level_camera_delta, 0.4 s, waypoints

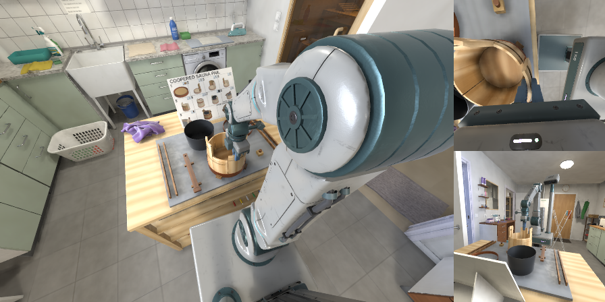R 39 505 381, 1 100 0, 40 -1 -92, 8. Base. Head -18 51. Camera 1548, 0 78 63, 100 0 0

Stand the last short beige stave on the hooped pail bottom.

R495516511500499500492 B500500500
